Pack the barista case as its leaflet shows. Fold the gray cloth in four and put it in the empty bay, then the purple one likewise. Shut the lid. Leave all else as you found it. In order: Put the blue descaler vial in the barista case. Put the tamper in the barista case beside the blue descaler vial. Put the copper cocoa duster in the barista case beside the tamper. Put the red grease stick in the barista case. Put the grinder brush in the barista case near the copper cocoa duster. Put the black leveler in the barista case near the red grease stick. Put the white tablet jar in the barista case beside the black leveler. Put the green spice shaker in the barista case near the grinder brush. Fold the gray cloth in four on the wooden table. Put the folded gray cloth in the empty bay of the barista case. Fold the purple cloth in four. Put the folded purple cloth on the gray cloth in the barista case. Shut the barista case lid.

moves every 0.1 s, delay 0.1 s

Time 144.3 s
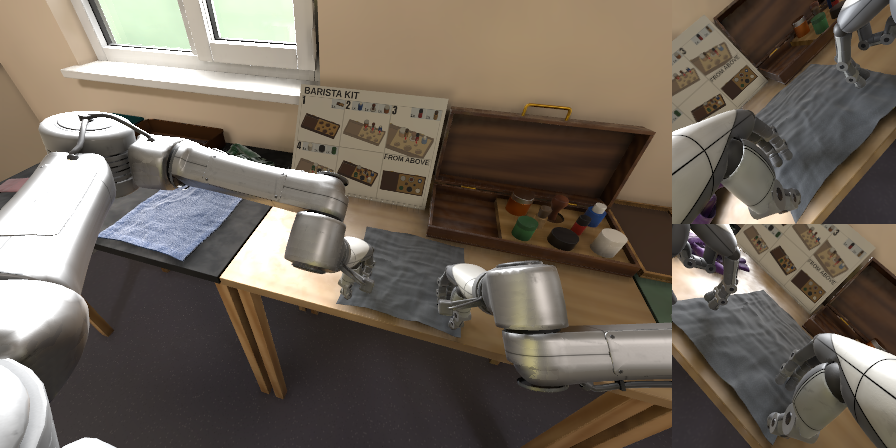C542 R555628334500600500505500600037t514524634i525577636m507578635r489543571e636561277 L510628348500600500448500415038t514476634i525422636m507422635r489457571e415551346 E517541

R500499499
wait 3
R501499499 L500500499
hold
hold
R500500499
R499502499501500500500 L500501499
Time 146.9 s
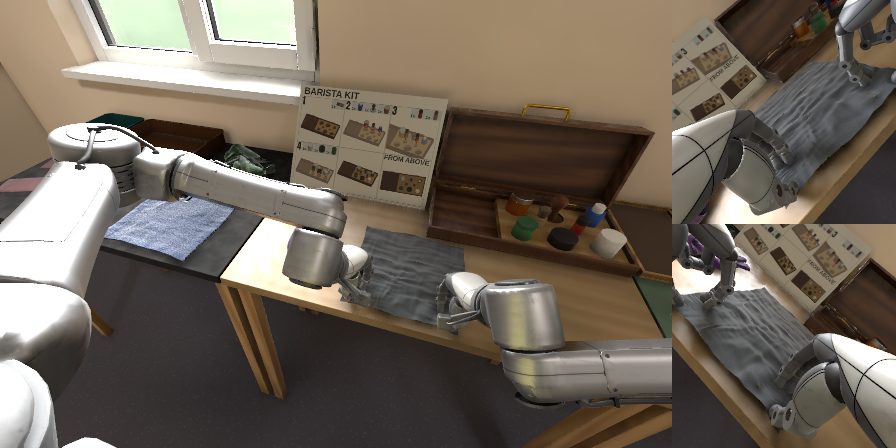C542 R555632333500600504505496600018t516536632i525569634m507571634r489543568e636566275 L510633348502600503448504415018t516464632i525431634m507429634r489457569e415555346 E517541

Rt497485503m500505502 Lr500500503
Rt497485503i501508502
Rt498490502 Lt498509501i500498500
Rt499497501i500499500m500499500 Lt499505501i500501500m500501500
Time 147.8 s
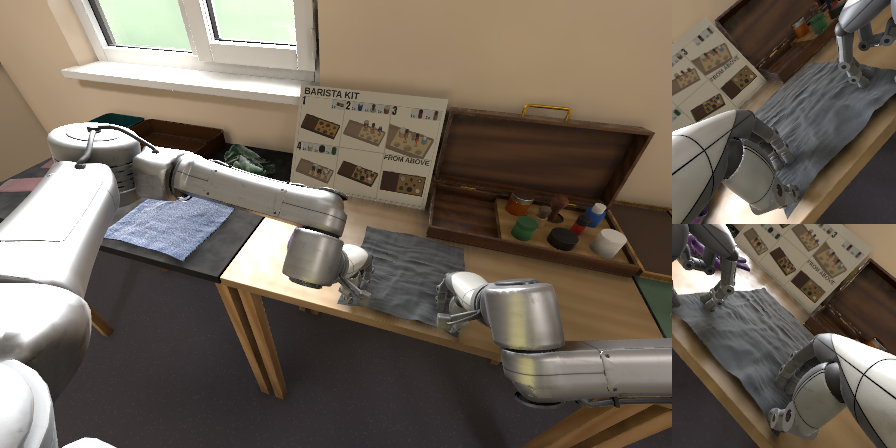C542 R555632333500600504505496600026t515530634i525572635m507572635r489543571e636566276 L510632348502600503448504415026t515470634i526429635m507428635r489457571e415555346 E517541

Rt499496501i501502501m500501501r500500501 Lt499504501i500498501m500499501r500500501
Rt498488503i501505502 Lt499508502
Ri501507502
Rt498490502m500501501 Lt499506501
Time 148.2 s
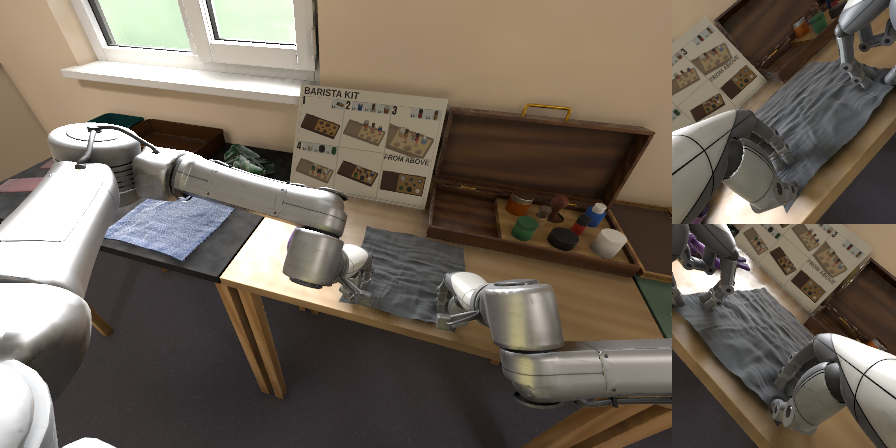C542 R555632333500600504505496600017t516537632i525569635m507570634r489543571e636566275 L510632348502600503448504415022t516467634i526429635m507429636r489457571e415555346 E517541

Rt499497501i500499500 Lt500502501i500502500m500501500
Rt500505499i499495499m500497499r500500499
Rt501513497i499492498m500494498r500500497
Rt500498501i501500500m500499500r500500501
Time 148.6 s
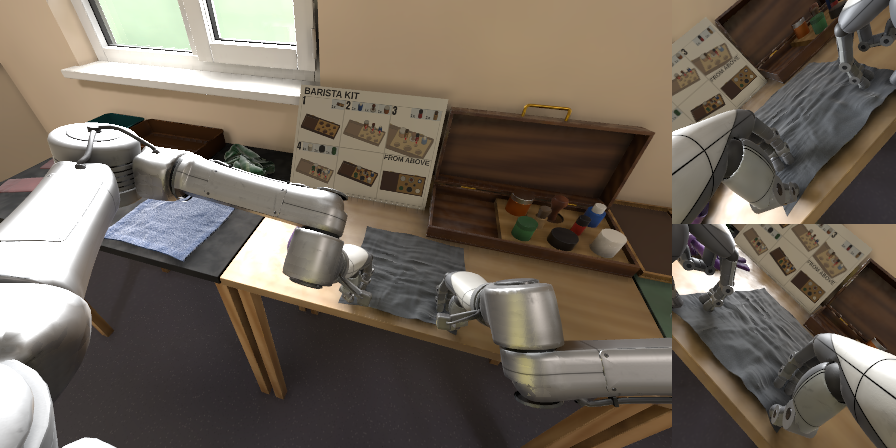C542 R555632333500600504505496600020t516534633i525570635m507571635r489544571e636566275 L510632348502600503448504415023t515469634i526430635m507430636r489457571e415555346 E517541

Ri501503501m500502501 Lt500498500i500501500m500501500
Rt499499500i500499500m500499500r500500501 Lt501492498i500504499m500504498r500500499
Rt500509497i499493498m500494498r500500497 Lt501485496i499507498m500508497r500500497
Rt501513496i499491498m499492497 L500501500t500501500i500500501m500501500r500500501
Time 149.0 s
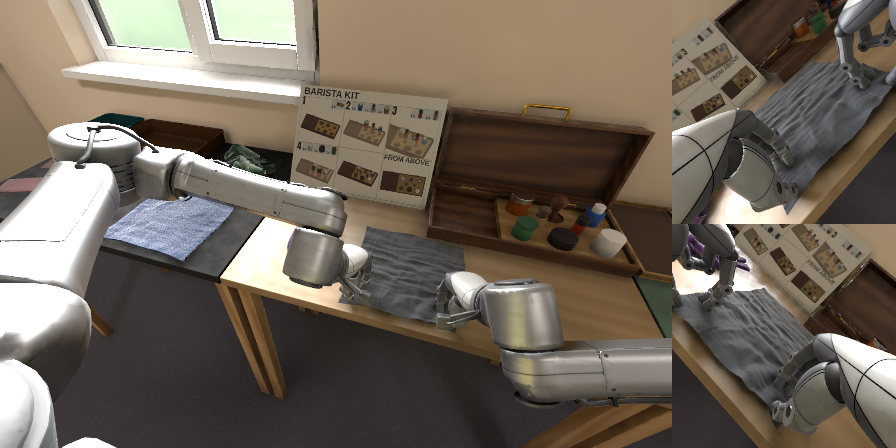C542 R555632333500600504505496600015t517538633i526568635m507569635r489543571e636566275 L510632348502600503448504415018t516466634i526432635m507431635r489457571e415555346 E517541

Rt500509498i499495499r500500497 Li500497501r500500501
Rt499501500i500499500m500499500r500500497 Lt498509502m500496502
Rt498497501i500500501m500501501r500500497 Lt499507502
Rt498497501i500501500 Lt500501501i500501500m500501500
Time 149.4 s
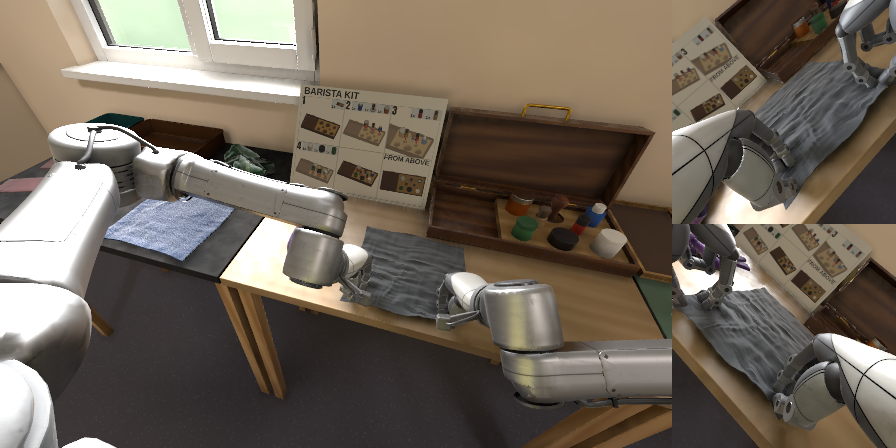C542 R555633333500600504505496600000t518546631i525562634m506562632r489544567e636566275 L510632348502600503448504415016t516464633i525432635m507432635r489457571e415555346 E517541

Rt498494502i500502501m500502502r500500502 Lt500492498i500506499m500505498r500500498
Rt498492503i501504501m501503502r500500505 Lt501484495i499509498m500509497r500500497
Rt498491503i501504502m501503502r500500505 Lt500502501i500499501m500499501r500500501
Rt499494502i501502501m500501501 Lt499507502i501497501m500497502
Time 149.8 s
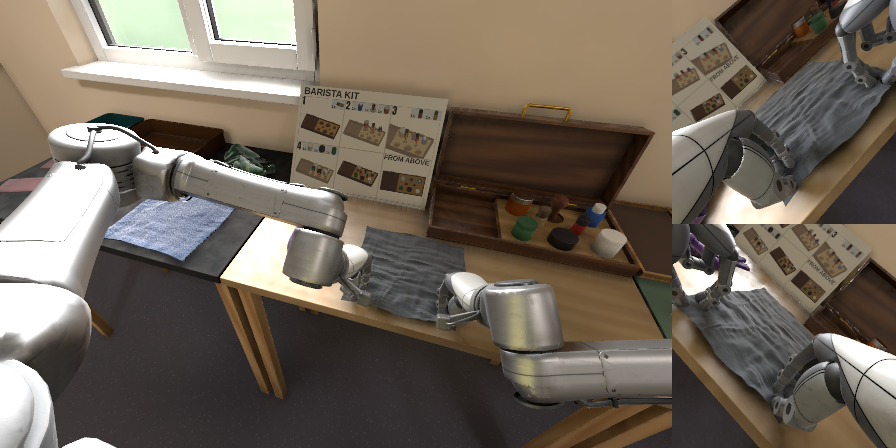C542 R555633333500600504505496600005t517542632i525563635m506564634r489543568e636566275 L510633348502600503448504415004t517457632i525438634m507437634r489456569e415555346 E517541

R500501499t499494502 Lm500497502
Rt499497501i500498500 Lt499504501i501500500
Rt500505499i499495499m500496499r500500499 Lt500496499i499504499m500504498r500500499
Rt501513496i498492497m500493497r500500497 L500501500t501488497i498508498m500507497r500500497
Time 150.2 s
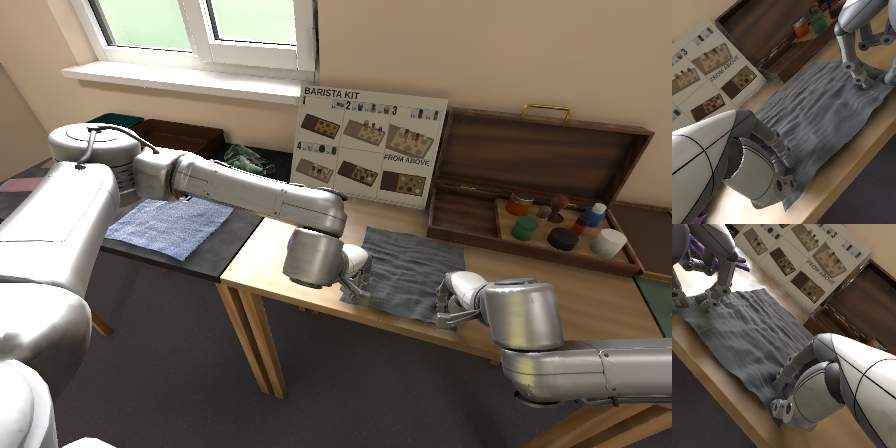C542 R555632334500600504505496600009t517540634i526565636m506565635r489543571e636566275 L510632348502600503448504415010t517461633i526435635m507435635r489456571e415555346 E517541

Rt501516495i498492497m500492497 Lt501483494i498509497m499508496
R500501500t501513495i499494498m500494497r500500497 Lt501487495i499507498m499506498r500500497
R500500500t500511495i499493498m500495498r500500497 L499499499t500491497r500500497
Rt500512495r500500497 Lt499496499i500504499m500501501r500500497
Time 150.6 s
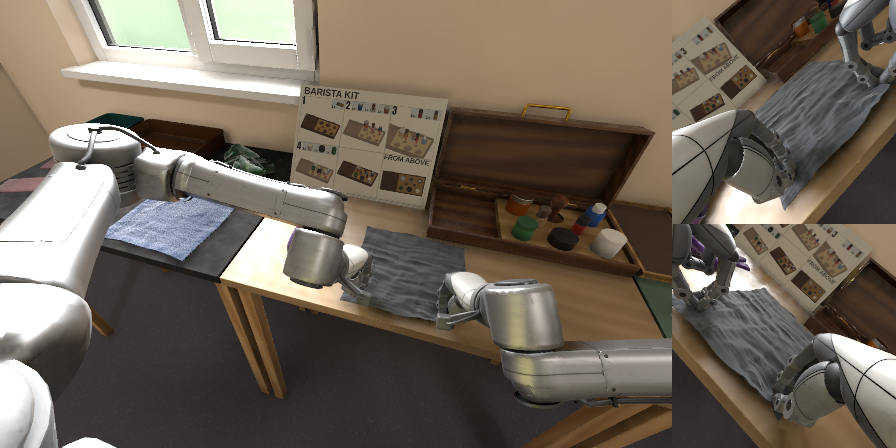C542 R555633333500600504505496600000t518547632i525560634m507559633r489543568e636566275 L510633348502600503448504415000t519451631i525441634m506443632r489456568e415556346 E517541

Rt500512495m499495498r500500497 Lt498509504i501499501m501496503r500500504
Rt501512496r500501497 Lt499505502m501497502
Rt501512495i499493497r500501497 Lt500495498i499504499m500502499r500500501
Rt501512495i499492497m500495498 Lt500502502i500501501m500501501r500500501
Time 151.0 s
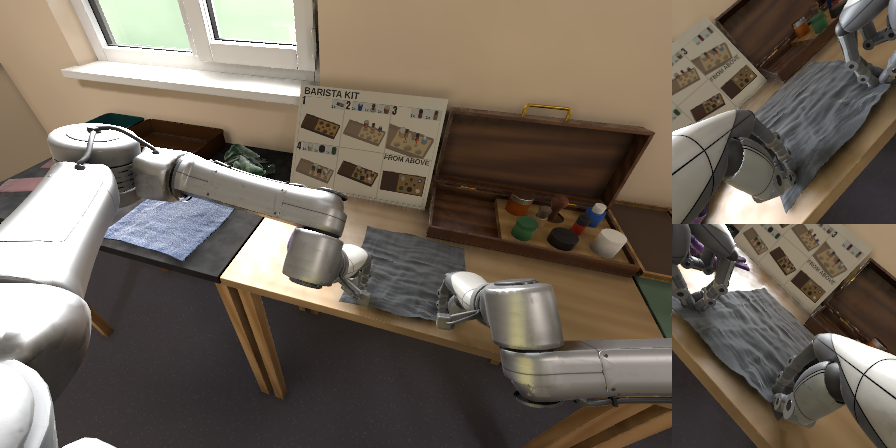C542 R555633334500600504505496600000t518547632i525560634m506558633r489544564e636566275 L510632348502600503448504415000t518455633i526441635m507441634r489457570e414555346 E517541

Rt501512495r500501498 L500500500t500501502i500503501m500503501
Rt501512495 Li500504501r500500502
Rt501512495r500502499 Lt500497500i500506499m500504500
Rt501512495 L500501499t501496500i500506498m500505500
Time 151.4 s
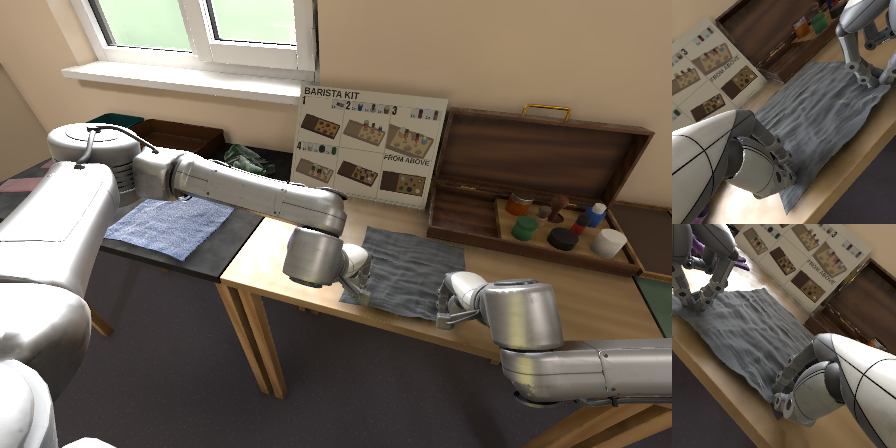C542 R555633334500600504505496600000t518547632i525560634m506558633r489545561e636566275 L510632349502600503448504415000t518455634i526443636m507444635r489457571e414555346 E517541

Rt501512495 Lm500505500
Rt501512495 Lt500495499m500502499
Rt501512495 Lt501487495i497508497m499506496r500500497
Rt501512495 Lt502479492i496512496m499509495
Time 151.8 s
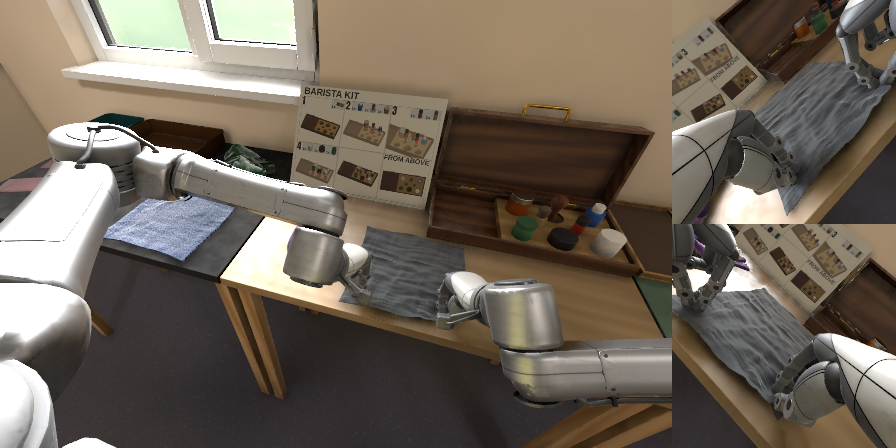C542 R555633334500600504505496600000t518547632i525560634m506558633r489547560e636566275 L510632349502600503448504415000t518454635i527445636m507446636r489457571e415555346 E517541

Rt501512495 Lt502479491m499509495r500500497
Rt501512495 Lt502480491r500500497
Rt501512495 Lt502480491i495512495m499508495r500500497
Rt501512495 Lt502480492r500500497
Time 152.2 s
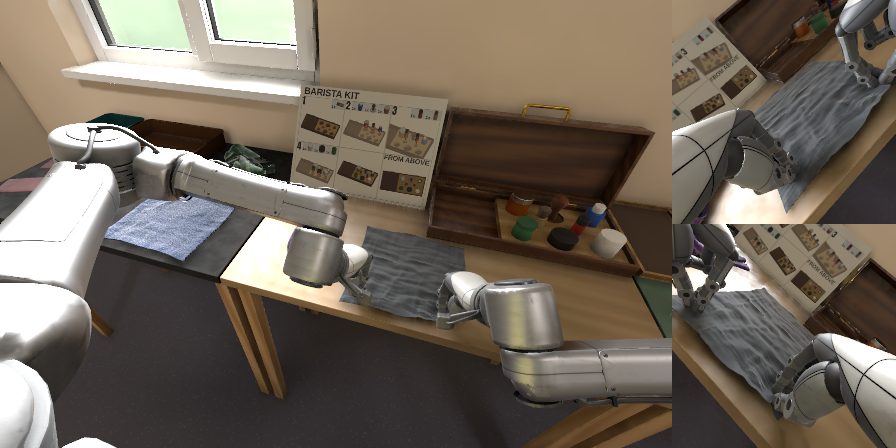C542 R555633334500600504505496600000t518547632i525560634m506558633r489547560e636566275 L510632349502600503448504415000t518452634i528446636m507448635r489456567e415555346 E517541

Rt501512495 Lt502480492r500499497
Rt501512495 Lt502480492m498508496r500499497
Rt501512495 Lt502480492r500499497
Rt501512495 Lt502481492
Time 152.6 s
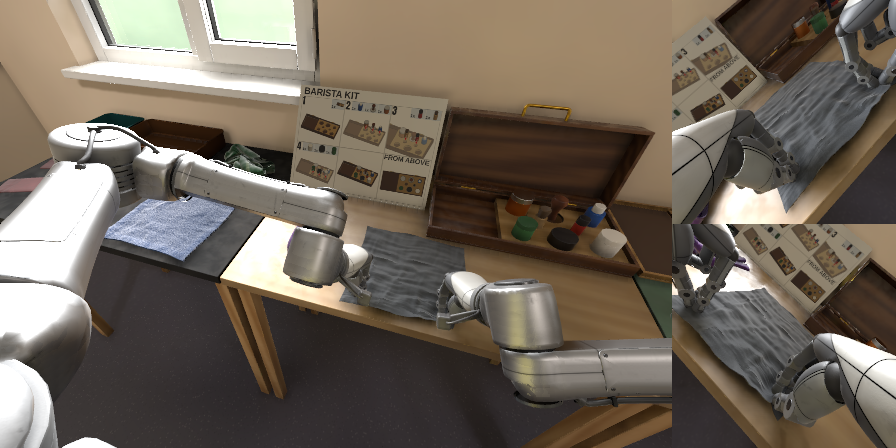C542 R555633334500600504505496600000t518547632i525560634m506558633r489547560e636566275 L510632349502600503448504415000t518451634i527445636m506449634r489456563e415555346 E517541

Rt501512495 Lt502481492r500499498
Rt501512495 Lt502482492
R500499500t501512495 L500499500t502482492r500498499
R500496501t501512495 L500496501t502482492
R501493501t501512495 L500493501t502482492
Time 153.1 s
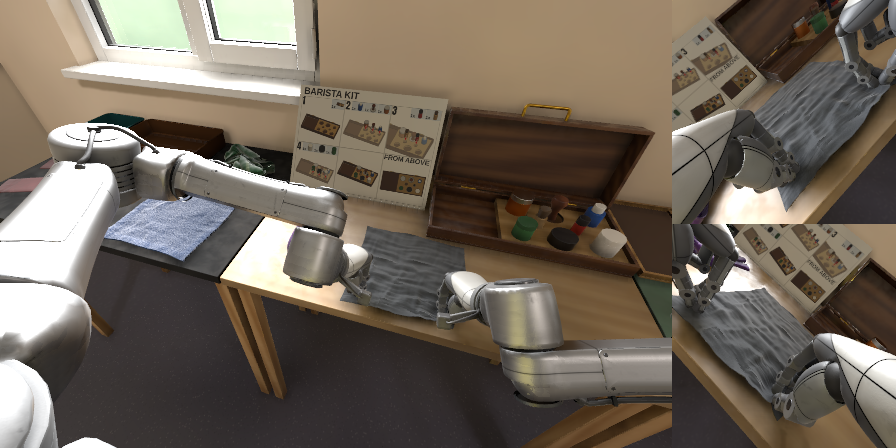C542 R555632334500600504505496600000t518547632i525560634m506558633r489547560e636566275 L510632349502600503448504415000t519450634i528445636m505452633r489454560e415555346 E517541

R501489501t501512495 L501490501t502482493
R500488502t501512495 L501488501t502482492
R500488502t501512495 L501488502t502482492
R501489502t501512495 L500489502t499504501i498501499m501492503r500502503
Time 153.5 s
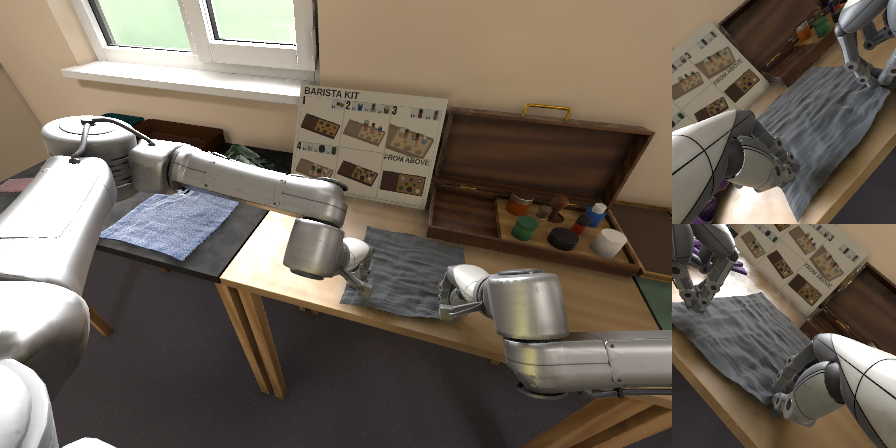C542 R555628335500600504505496600000t518547632i525560634m506558633r489547560e637563276 L510628350502600503448504415000t519449634i528444636m505453632r489453560e414553346 E517541

R501491501t501512495 L500491502r500503506
R500494500t501512495 L500494500r500502507
Rt501512495 Lt500500499i498504498m501497501r500501506
R500498500t501512495 L500499499t500501500i498504499m501497502
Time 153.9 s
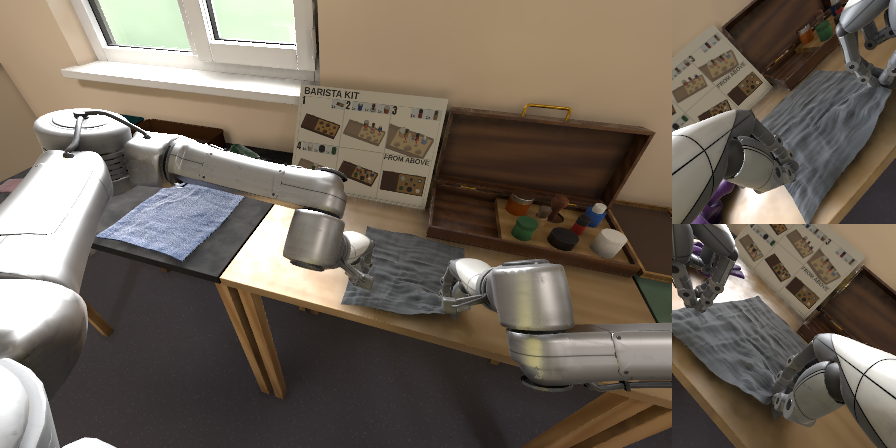C542 R556625335500600504505496600000t518547632i525560634m506558633r489547560e637561276 L510625350502600503448504415000t518451634i527442636m506449633r489456567e414550346 E517541

Rt501512495
Rt501512495 Lt500500499i499504499m500496502
Rt501512495 Lt500502500i499503499
Rt501512495 L500499499t500501500
Rt501512495 Lt500499500i499504499m500496502r500500499
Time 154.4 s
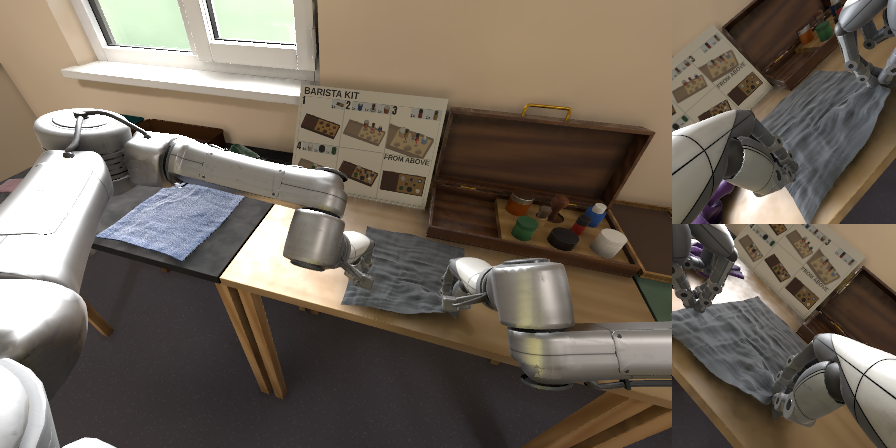C542 R556625336500600504505496600000t518547632i525560634m506558633r489547560e637560276 L510625350502600503448504415000t518452633i526442637m506450633r489456569e414550346 E517541

Rt501512495 Lt500499499r500500498
Rt501512495 Lt500500499m499496502
Rt501512495
Rt501512495 Lt500499499r500500499
Rt501512495 Lr500499499
Rt501512495 Lr500499499
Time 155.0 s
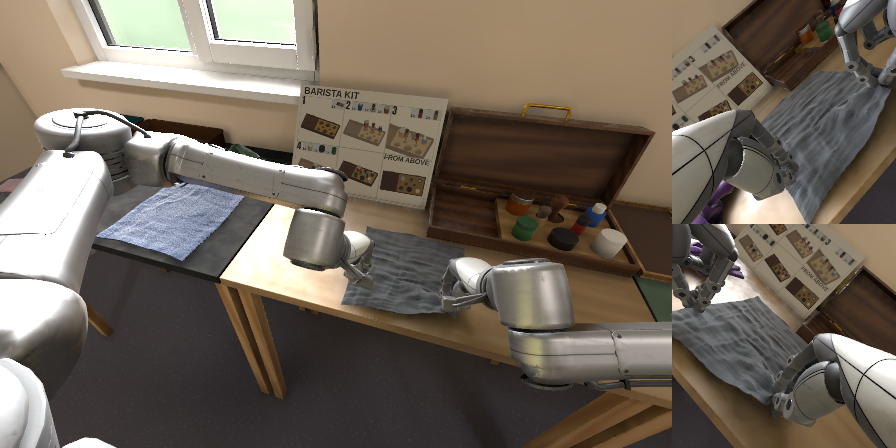C542 R556625336500600504505496600000t518547632i525560634m506558633r489547560e637560276 L510625350502600503448504415000t518453633i526444636m505447634r489456567e414550346 E517541

Rt501512495 Lt500498499i499502499
Rt501512495 L500500499t500502500i500498500m500496501r500501502
Rt501512495 L500501499499500500500t499506501i500496500m501494501r500501504
Rt501512495 L501501499499500501500t498510501i500492500m501490501r500501505
Rt501512495 Lt499505501i500496500m501495500
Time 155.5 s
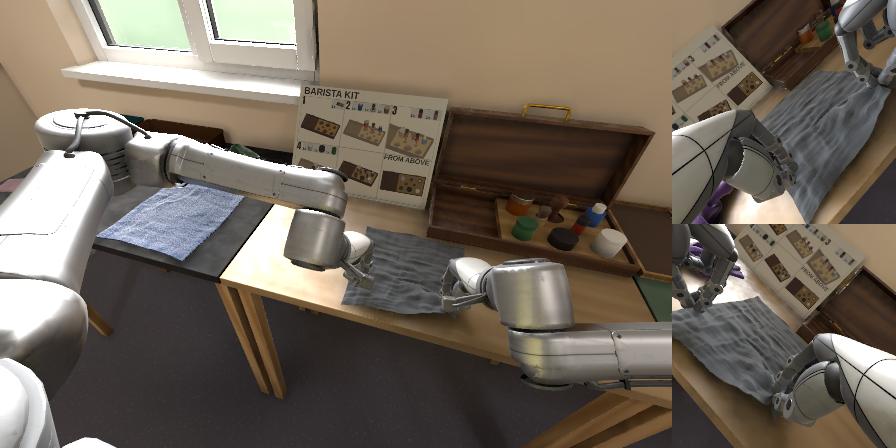C542 R556625336500600504505496600000t518547632i525560634m506558633r489547560e637560276 L510626350502600503448503415000t518456633i526442636m505443635r489456568e414550346 E517541

Rt501512495 L501501499t499505500i500495500m501495500
Rt501512495 L501501498499500500500
Rt501512495 L501502498498500501500t499505500i500494500m500495500
Rt501512495 L501501499t500502501i500498500m500498500
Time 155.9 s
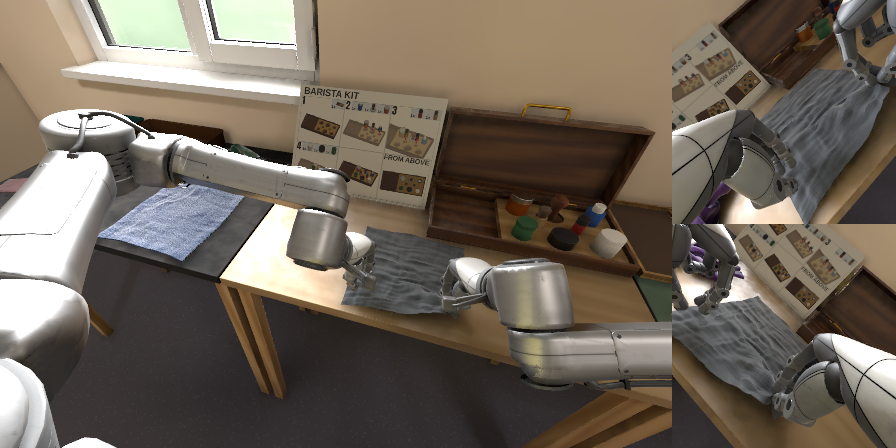C542 R556625336500600504505496600000t518547632i525560634m506558633r489547560e637560276 L511626350501600502448502415012t516463634i526436636m507435636r489457572e415551346 E517541

Rt501512495 L502501499t499504501i499496500m500496500
Rt501512495 L501501498499500500500t500502500i499498499
Rt501512495 L501501498t499505500i500495500m500495500
Rt501512495 L500501499499500501500t500501500i500499500m500499500
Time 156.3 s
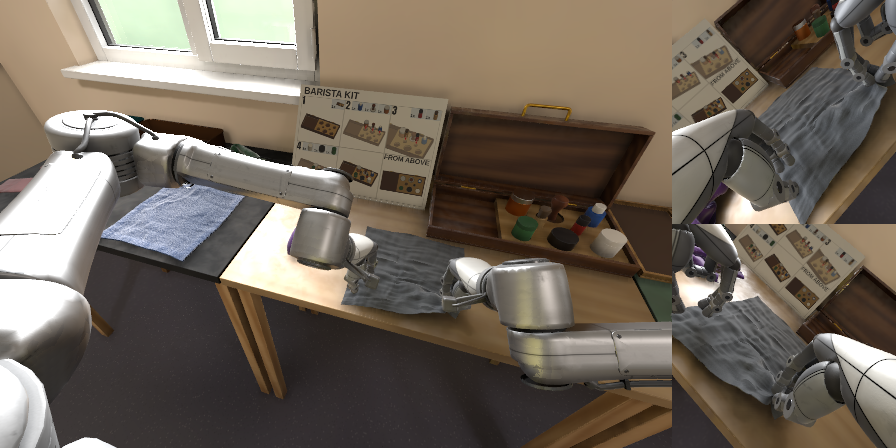C542 R556625336500600504505496600000t518547632i525560634m506558633r489547560e637560276 L512627350500600500448500415020t516468635i525431636m507431636r489457572e416551346 E517541

Rt501512495 Lt500503500i500497500m500497500
Rt501512495 L501500499
Rt501512495 Lt499505500i500495500m500495500
Rt501512495 L500500499t499507500i500493500m500493500
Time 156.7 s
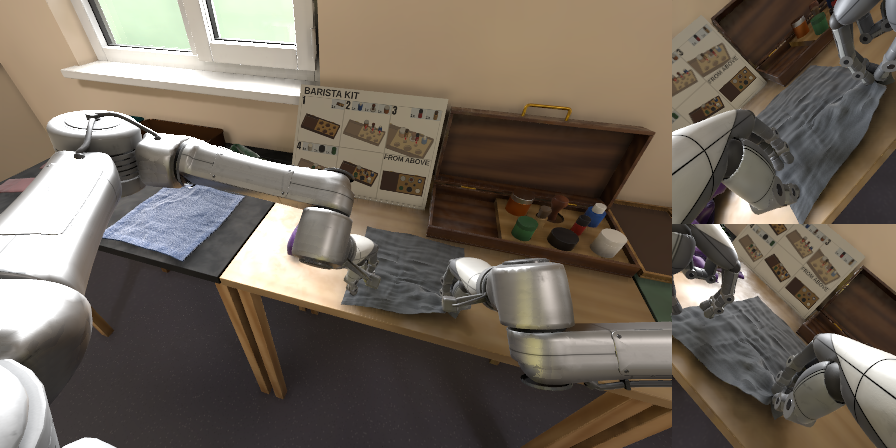C542 R556625336500600504505496600000t518547632i525560634m506558633r489547560e637560276 L512628350499600499448499415027t515471634i525428635m507427636r489457572e417551347 E517541

Rt501512495 L499502499t498510500i500490500m500491500
Rt501512495 L499504499m500493500
Rt501512495 L500506499
Rt501512495 L500506499
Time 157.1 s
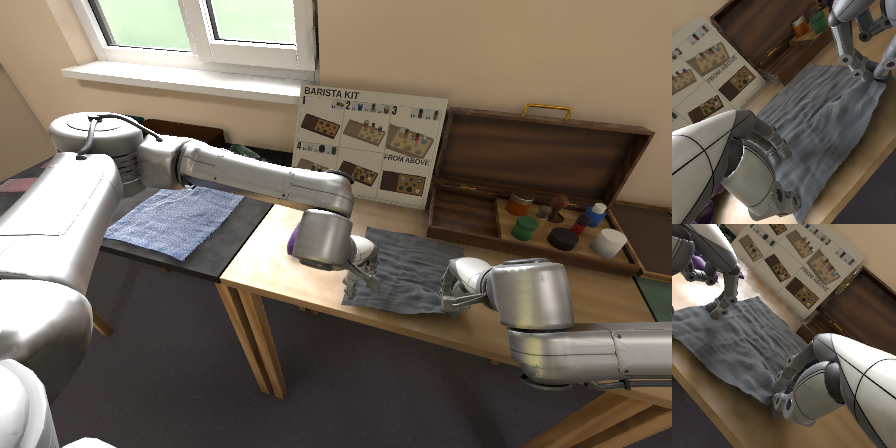C542 R556625336500600504505496600000t518547632i525560634m506558633r489547560e637560276 L512629350499600499448499415047t513480635i525418636m507418636r489457572e417552347 E517541

Rt501512495 L500505499
Rt501512495 L500505499
Rt501512495 L500505499
Rt501512495 L499504499
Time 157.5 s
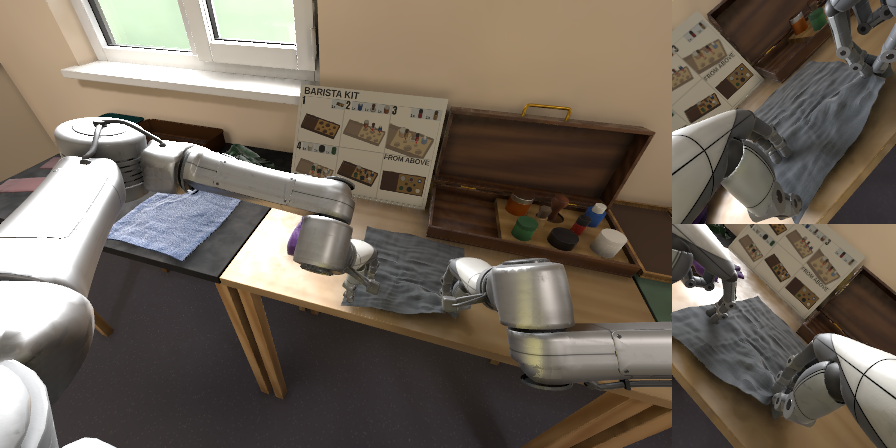C542 R556625336500600504505496600000t518547632i525560634m506558633r489547560e637560276 L512631350499600499448499415049t513482634i525417635m507417636r489457572e417554347 E517541

Rt501512495
Rt501512495 Lm500499500
Rt501512495
Rt501512495
Rt501512495 Lt500498500i500501500m500501500
Rt501512495
Rt501512495 Lt500497500i500503500m500503500
Rt501512495 Lt501492499i500504500r500500499
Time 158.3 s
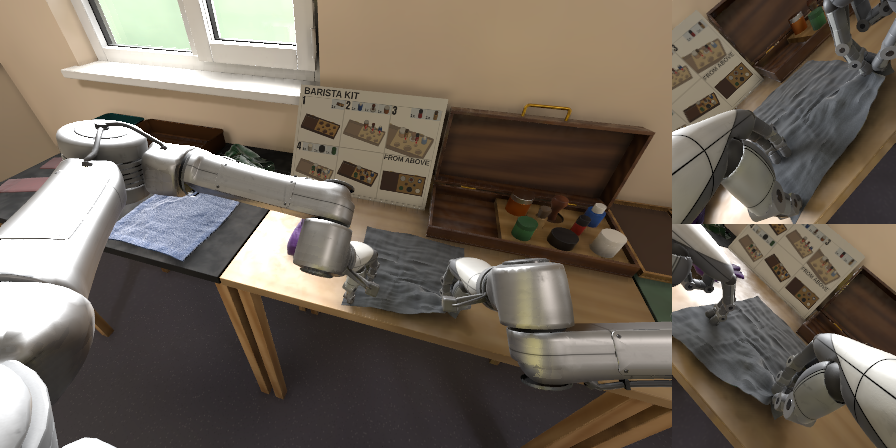C542 R556625336500600504505496600000t518547632i525560634m506558633r489547560e637560276 L512632350500600499448499415048t513481634i525417635m507417635r489457572e417555347 E517541

Rt501512495 Lt501484497i499507499m500507498r500500497
Rt501512495 Lt501482496i499509499m500508498
Rt501512495 Lt501487497i499508499m500507499r500500497
Rt501512495 Lt498511502i501498501m500497502r500500502
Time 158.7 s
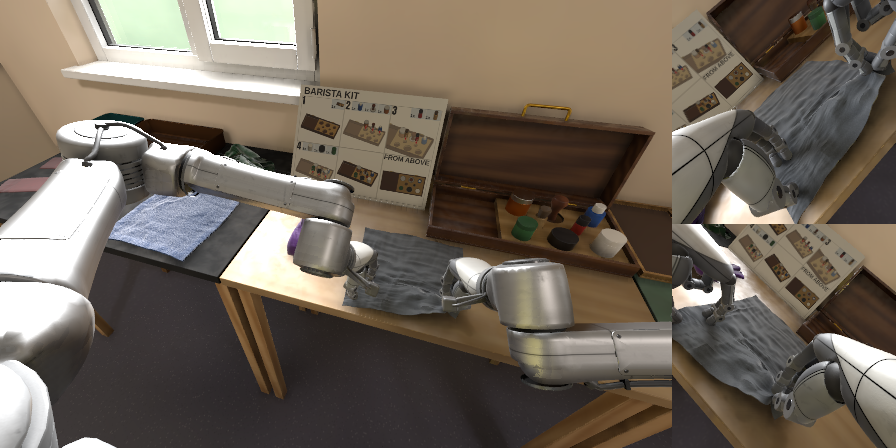C542 R556625336500600504505496600000t518547632i525560634m506558633r489547560e637560276 L512632350500600499448499415026t516466632i525423635m507424634r489457569e417555347 E517541

Rt501512495 Lt497514503i501496501m500496502
Rt501512495 Li501495501
Rt501512495 Lt500502500i501498501m500500501
Rt501512495 Lt500499500i501498501
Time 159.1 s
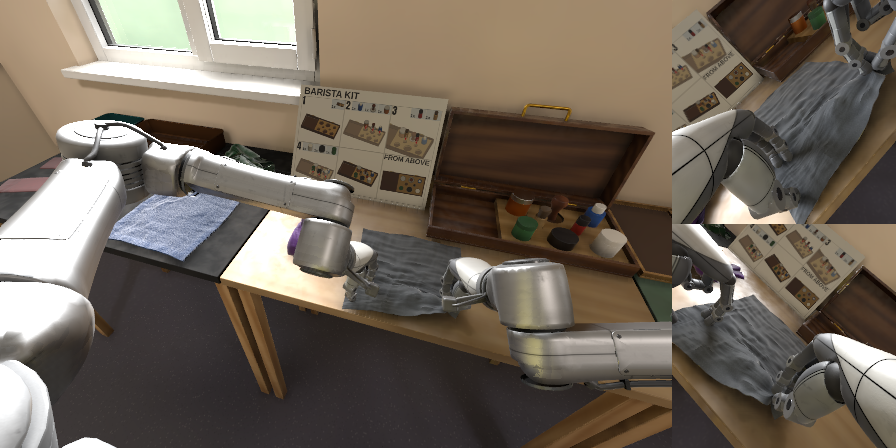C542 R556625336500600504505496600000t518547632i525560634m506558633r489547560e637560276 L512632350499600499448499415035t514475634i525424635m507423635r489457571e417555347 E517541

Rt501512495 Lt500498500i500501500m500502500
Rt501512495 Lt500493499i500502499m500503499
Rt501512495 Lt501488498i499505499m500505498r500500497
Rt501512495 L500501499t500500501i500502500m500502500r500500501
Rt501512495 Lt499500500r500500501
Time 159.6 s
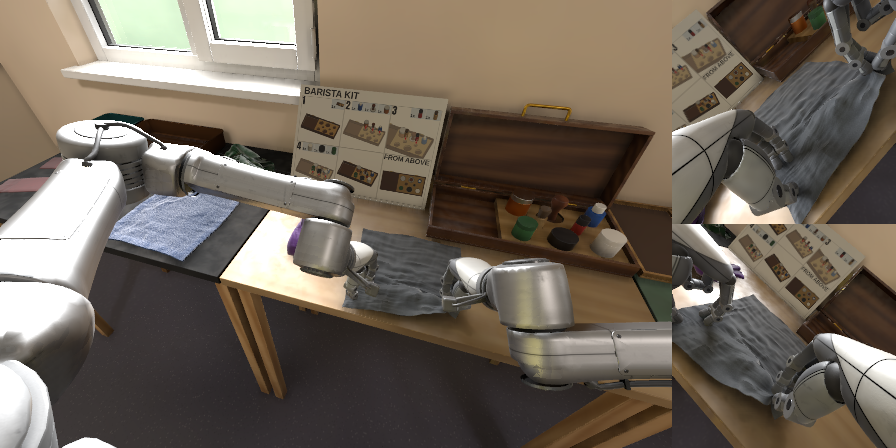C542 R556625336500600504505496600000t518547632i525560634m506558633r489547560e637560276 L512632350499600499448499415023t516467633i525427634m507428634r489457569e417555347 E517541

Rt501512495 Lt500493498i500504499m500505499r500500499
Rt501512495 Lt501483495i499508498m500509497r500500497
Rt501512495 L499501499t501484495r500500497
Rt501512495 Lt500490497i499505499m500505499r500500497
